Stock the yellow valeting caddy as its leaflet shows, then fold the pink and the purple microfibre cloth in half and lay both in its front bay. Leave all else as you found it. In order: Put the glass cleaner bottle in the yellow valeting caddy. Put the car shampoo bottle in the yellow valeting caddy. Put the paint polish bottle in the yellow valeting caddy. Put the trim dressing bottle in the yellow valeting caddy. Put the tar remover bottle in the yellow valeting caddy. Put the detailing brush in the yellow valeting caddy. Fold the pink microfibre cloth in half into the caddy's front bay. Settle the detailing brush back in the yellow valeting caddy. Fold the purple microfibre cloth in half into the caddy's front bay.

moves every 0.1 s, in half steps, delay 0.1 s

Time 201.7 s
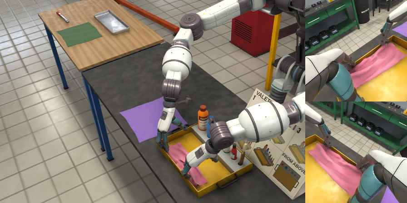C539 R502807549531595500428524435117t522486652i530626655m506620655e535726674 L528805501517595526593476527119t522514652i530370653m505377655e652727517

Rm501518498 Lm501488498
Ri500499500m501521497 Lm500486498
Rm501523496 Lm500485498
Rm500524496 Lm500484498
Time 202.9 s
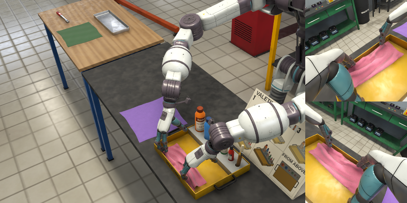C539 R502807548531595499428523435119t522486652i530629653m506635653e535726674 L527805501516595526594477526119t522514652i530370653m506365653e652727517

Rm498509498 Lm500498500
Rm498509498 Lm500499500
Rm498508498 Lm499500500
Rm498507498
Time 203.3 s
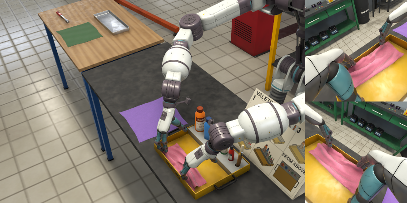C539 R502807548531595499428523435119t522486652i530629653m506634654e535726674 L527805501516595526594477526119t522514652i530370653m506365654e652727517

Rm498507499 Lm500501500
Rm498506499 Lm500501500
Lm500502500
Rm498505499 Lm500503501
hold
Rm498505499
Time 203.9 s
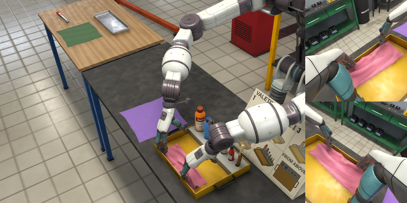C539 R502807548531595499428523435119t522486652i530629653m506633654e535726674 L527805500516595526594477526119t522514652i530370653m506368654e652727517

Rm498504499
hold
Rm497503499
Rm498503500
Rm498503500
Rm498503500
hold
hold
Rm499502499
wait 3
Rm499503500
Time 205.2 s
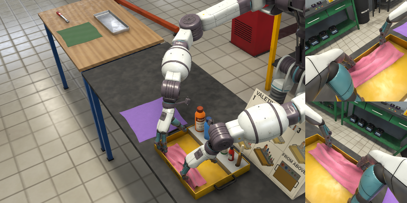C539 R501808548531595499428523435119t522486652i530629653m506630655e535726674 L527805500516595526594476526119t522514652i530370653m506369655e652727517

hold
Rm500502500
hold
hold
hold
hold
hold
hold
hold
hold
hold
hold
Rm500501500
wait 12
Rm499502499
hold
hold
hold
hold
hold
Rm500503500
hold
hold
hold
hold
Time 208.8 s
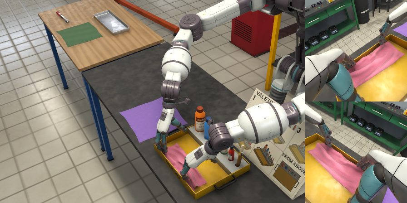C539 R501808548531595500428523435119t522486652i530629653m506630655e535726674 L527805500516595526594476527119t522514652i530370653m506369655e652727517

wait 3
Rm499502500
hold
hold
R500502500t500501500i500496501m499501500 L500500500t500493502i500504501m500501500
R500500500501502502500t500505502i500491502m500496500 L501498502498498501500t500490502i500507501m500505500
R503498501t500506501i500491501m500495500e496488501 L503496501t500490501i500507501
R503494501503502501500t500508501i500493500 L502494499497498499500i500505500m500505500
R503494501503504503500t500505501i500496500m500495500 L503494501496496499500t499496500i500505500m500505500
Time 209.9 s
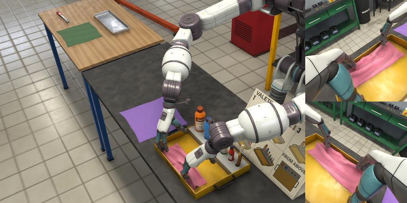C539 R502807548530595500426523436111t522491653i530619655m506626655e534724674 L527805500516595525593477528106t522503653i530378655m506374655e653726516

R504496499t500504501i500495500m500495500 L501496504496496501500t499495500i500504500m500505500
R504496501501504504500i500494500m500495500 L503496501496496501500t500494500i500505500m500505500
R502496499504504505500m500495500 L503496501494496500500t500495500i500504500m500505500
R502496499504504505500i500495500m500495500 L502496499492496501500t500495500i500504500m500505500
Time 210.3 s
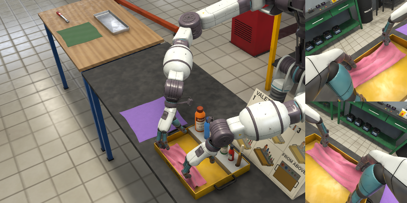C539 R502806548527596501424522439100t522496654i530613654m506620655e534723674 L528803501515596522592478532094t521497653i529384655m506380654e655725515

R502498499504504505500t500500499i500494500m500495500 L502500499494494500500t500495500i500505500m500505500
R501502497504506505500t500502499i500494500m500495500 L501502497494494500500t500495500m500505500
R501502496504506507500t500503499i500495500m500495500 L499502496494494500500t500496500i500505500m500505500
R501504496504504505500t500504500i500494500m500495500 L499504498494496500500t500496500i500505500m500505500
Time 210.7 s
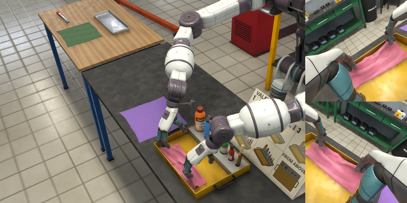C539 R502807548522597503420520443091t522498653i530606654m506613655e534722673 L528804500514597517590480538082t521491653i529390655m506387654e656724514

R499504496502504506500t500505500i500495500m500495500 L499506498494496502500t500496500i500505500m500505500
R497504499502504506500t500506500i500495500m500495500 L497506497496496501500t500496500i500505500m500505500
R499504498503504503500i500495500m500495500 L497504497496498499500t500496500i500505500m500505500
R499506496503504503500t500505500i500495500m500495500 L497504497496498499500t500496500i500505500m500505500
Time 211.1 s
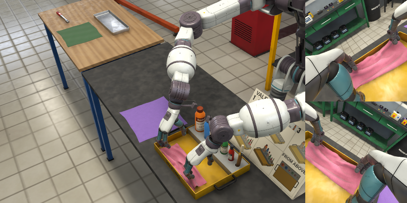C539 R502807547519598504418518446078t522505653i530599654m506607655e535721671 L527805499514598514590482540071t521487653i529397655m506394655e655724514

R497508497t499505500i500495500m500495500 L499506496496496501500t500496500i500505500m500505500
R499508496501502504500t499505500i500495500m500495500 L499508498496496501500t500497500i501505500m500505500
R499506496502504506500t500505500i500495500m500495500 L499506498496496499500t500497500i501505500m500505500
Rt500505500i500495500m500495500 L497504499496496499500t500497500i500505500m500505500
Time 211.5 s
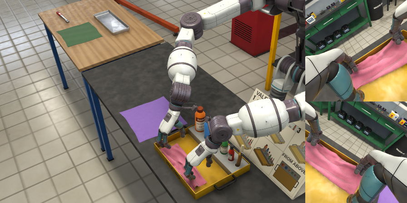C539 R501809547517598504416517448068t521509653i530594654m506602655e535722669 L527806499513598512589483543063t521483653i530402655m506399655e655724514

R499504498503502503500t500505500i500495500m500495500 L499504496494496502500t500496500i500505500m500505500
R497506499503504503500t500505500i500495500m500495500 L499504496t500496500i500505500m500505500
R499506496501504504500t500505500i500495500m500495500 L499506496496498499500t500496500i500505500m500505500
R499506496501502504500t500505500i500495500m500495500 L499506496496496499500t500496500i500505500m500505500
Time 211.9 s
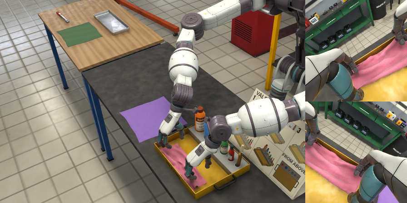C539 R501810546514599505415515450054t521516653i529587654m506595655e536722667 L527807498512599509587485546051t521478653i530409655m506406655e655724514

R499506496503502503500t500505500i500495500m500495500 L497504499496496499500t500496500i500505500m500505500
R499504498503502503500t500505500i500495500m500495500 L499504498t500496500i500505500m500505500
Rt500505500i500495500m500495500 L499502498498498501500t500496500i500505500m500505500
R500502500501502502500t500505500i500495500m500495500 Lt500496500i500505500m500505500
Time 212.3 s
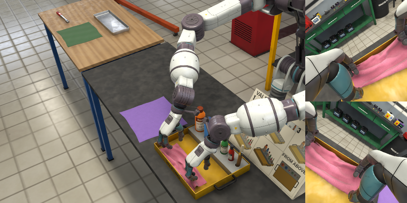C539 R501811546513599507414514451042t521522653i529581655m506588655e537722666 L526808497512599507586486548040t521474653i530415655m506412655e654724515

Rt500505500i500495500m500495500 Lt500496500i500505500m500505500
Rt500505500i500495500m500495500 Lt500496500i500505500m500505500
Rt500505500i500495500m500495500 Lt500496500i500505500m500505500
Rt500506500i500495500m500495500 Lt500495500i500505500m500505500
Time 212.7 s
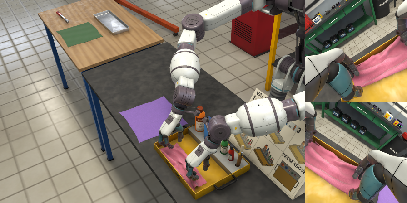C539 R501811546512599507413514452032t522527653i529575655m506583655e537722665 L526808497512599507586486548031t522470653i530421655m506418655e654724514

Rt500506500i500495500m500495500 Lt500495500i500506500m500505500
Rt500506500m500495500 Lt500495500i500506500m500505500
Rt500506500m500495500 Lt500495500i500506500m500505500
Rt500506500m500495500 Lt500495500m500505500
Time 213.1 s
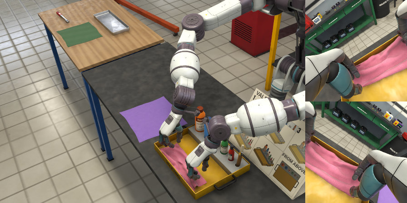C539 R501811546512599507413514452019t522534653i529571655m506577655e537722665 L526808497512599507586486548018t522464653i530428655m506424655e654724514

Rt500506500m500494500 Lt500495500m500505500
Rt500506500 Lt500495500m500504500
Rt500506500 Lt500495500m500503500
Rt499506500 Lt499495500
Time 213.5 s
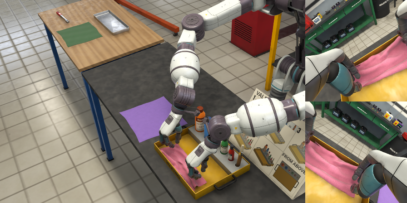C539 R500811546512599507413514452008t522542653i529571655m506571655e537722665 L526808497512599507586486548008t522457653i530430655m506429655e654724514

Rt500502500i500499500m500499500 L500502500t500497499i500502499m500502499e496494499
R500514500501500496500t500501500 L497514499501500497500t500498500i500500499m499500500
R500530500504500492500t500502500 L495530497504500492500t500499500i500499500
R500538500506498492500 L496540499505500490500
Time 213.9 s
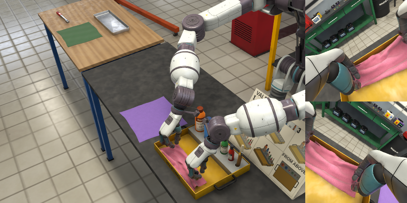C539 R501815546516598509414518452005t522545653i529570655m506570655e538724664 L526812497516598509586482548005t522455653i530430654m505430655e652725516

R497532499504498492500e509512482 L495532497504500492500i500500501
R497522499 L497522499m501500500
R500516500i500501500 L501518502
R503512503 L503514501
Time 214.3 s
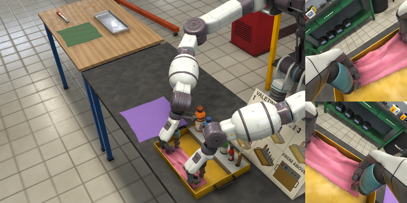C539 R500819546518598510415521452004t522546653i529570655m506570655e540726661 L526817497518598510585479548004t522455653i530430655m506430655e648728519

R502504499
R500504500
Ri501500500
Li500499500
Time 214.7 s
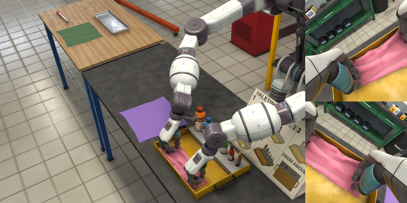C539 R501820546518598510415520452003t522546654i530569654m506569654e540727661 L526817497518598510585479548004t521455653i530431655m506430655e648728519

R500504500 L500502500
Ri500502501m499501500 L500504500
Lt500499500
Li500498500m499500500
R500506500m500502500
hold
Ri500503501 L499504498
R505504503 L505504503
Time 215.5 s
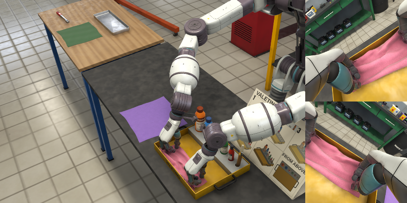C539 R501820546518598509415520452004t522546654i530569654m505571654e540727661 L526817497518598510585480548003t521454653i530430654m505430654e648728519

R515504508 L517504507
R523504514i500503501m501500501 L527504512i500498501
R528504516i500503501 L533502517m501499500e532490481
R530504516 L533502519
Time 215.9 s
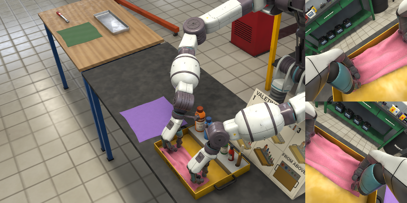C539 R505819548518598509415520452004t522546654i530570655m506571655e538726665 L531817500517598510585480548004t521454653i530430654m505430654e654727516

R528504516m500499500 L535504516
R528506516 L533504517
R530506516i500502500e492494515 L533504517
R530506516e492492515 L533504519
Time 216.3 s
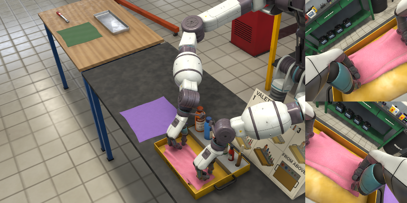C539 R512819552518598509415520452004t522546654i530571655m506570655e536725670 L539818504517598510585480548004t521454653i530429655m506429654e661726512

R528504516 L535504518
R528504516 L533502517
R526504515 L530502516
R520504510 L522502510i501499500
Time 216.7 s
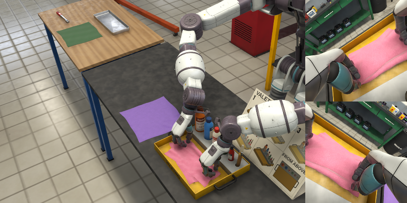C539 R517819555518598509415520452004t522546654i530571655m506570655e535725673 L545818507517598510586480548004t521454653i530429655m506429654e668726510

R510504505i500501501 L512502505
hold
Li500500501
Ri500501500
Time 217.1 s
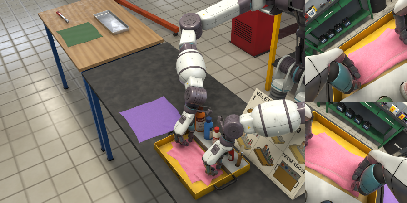C539 R518819555518598509415520452004t522546654i530571655m506570655e534725674 L546818508518598510585480548004t521454653i531429655m506429654e669726509

R500502500t500497500i500503500m500503500 L497498499t500504500i499496500m500497500
R497492499t500494500i500508500m500506500 L495492497t500507500i499491500m500493500e494488500
R492482496t500491500i501512500m500509500 L492482494t500510500i499487499m500490500
R487472494t500489500i500513500m500511500 L489472493t500511500i500489500m500489500
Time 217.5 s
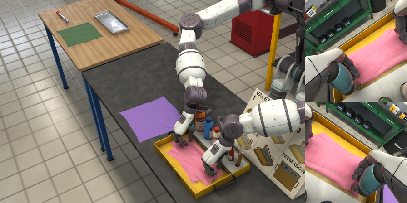C539 R517817555518598510415520452015t521541654i530577655m506575654e534724674 L545815507518598510585480548017t521460653i529422655m506423654e668724509

R485476492t500489500i500510500m500511500 L491480492t500512500i500490500m500489500
R484482488496500499500t500488500i500509500m500511500 L492484488503502501500t500512500i500491500m500489500
R479488486490500501500t500490500i500507500m500509500 L493488485504504507500t500509500i500493500
R472494484485498500500t500494500e495502512 L495492483508504512500
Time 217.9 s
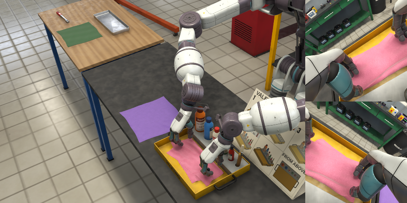C539 R512813552518598505415518451044t521526654i530591655m506590654e534723674 L543811505515598512587481546045t521474653i529409655m506409654e669723509

R469500483483498499500i500502500e495506512 L498498482511504513500
R469500481481498500500 L499500477511504515500
R469500481480498502500 L497502478512506517500
R467502481482498502500 L497504478511506515500
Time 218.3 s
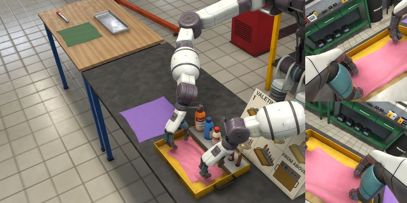C539 R506812547518598494416512447047t521525653i530592655m506591654e533725676 L542811501505598519590487541047t521476653i530408655m506409654e674725507

R472504484484498501500 L498502482510502512500
R479502488487498500500 L498502488507502508500
R487502494492500501500 L498502492504502507500
hold
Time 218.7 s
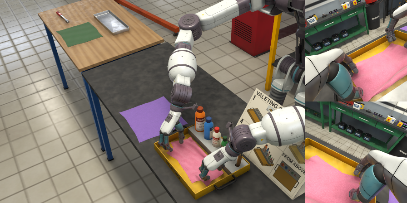C539 R502812544518597485417507445047t521525653i530592655m506592654e534727677 L541811498499597524592491539047t521476653i530408655m506409654e676728507

L502502499
R500502500
hold
hold
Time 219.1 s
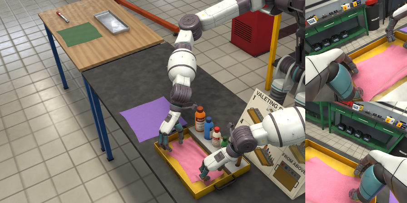C539 R502813544518597485416507446047t521525653i530592655m506592654e534728677 L541811498499597524592492539047t521476653i530408655m506409654e677728507

hold
L501502502
R502502499 L501504502
hold
hold
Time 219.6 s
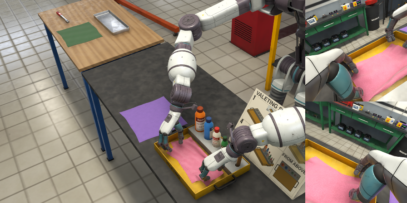C539 R502813544518597485416507446047t521525653i530592655m506592654e534728677 L541811498499597524592492539047t521476653i530408655m506409654e677728508

hold
R499516498 L497516499
R501530497499500498500 L496530499
R501534497e506512492 L498534501e489510506
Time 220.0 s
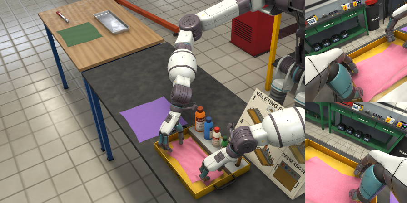C539 R502816544518597485416507445047t521525653i530592655m506592654e535730676 L541815498499597524592491539047t521476653i530408655m506409654e675730508

R499522498 L497522499
R500510500 L499510498
hold
hold
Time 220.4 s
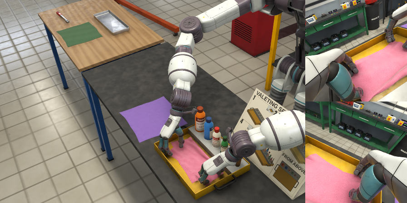C539 R502819544518597484416507446047t521525653i530592655m506591654e535731676 L541817498498597524592492539047t521476653i530408655m506409654e674730509

Lm499499501
hold
R500502506m499501501 L494504500m499498501
R504502513 L485504500
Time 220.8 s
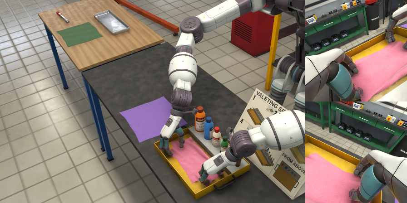C539 R502819544518597484416507446046t521525653i530592655m506591654e535731676 L541817498498597524592492539046t521476653i530408655m506410654e674731509

R505502515 L479504500
R505502515 L480504502m500496502
R505504515m500501500 L480504502
R505504517 L479504500m500495502
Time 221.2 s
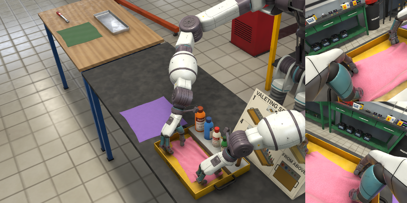C539 R503819547518597484416506446047t521524653i530592655m506592655e534731680 L537817498498597524592492539046t521476653i530408655m505410654e670731510

R505504517 L480504502
R503502516 L480506502m500495502
R505502515 L479506500m500495502
R505502515 L480506502m500494502
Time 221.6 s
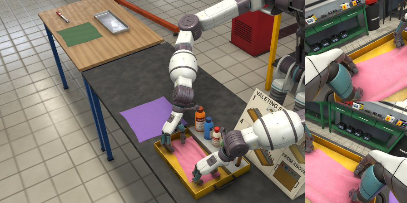C539 R505819551518597484416506446047t521524653i530592655m506592654e533731684 L532817498498597524592492539046t521476653i530408655m506410654e666732512

R505502515 L480506502
R504502513 L482506502
R502502508 L488506502
Rm500500501 Lm500494502
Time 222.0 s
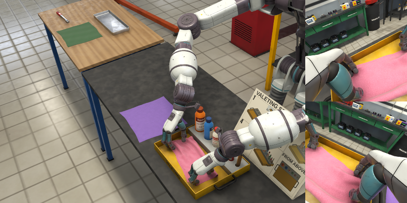C539 R506819554518597484416507446047t521524653i530592655m506592654e533731687 L529817499498597524592492539047t521476653i530408655m506409654e662733513

hold
hold
L498498501t500503500i500497500m500490501
L498490501t500507500i500493500m500486501
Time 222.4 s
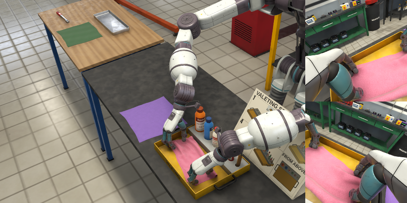C539 R506819554518597484416507446047t521524653i530592655m506592655e533731687 L529817499498597524592492539047t521476653i530408655m506408655e662732513

L498482501t500510500i500490500m501483500
L499476503t500511500i500489500m500490499
L498478507499498498500t500511500i500489500e499480496
L496484514499496498500t500511500i500489500m499496499
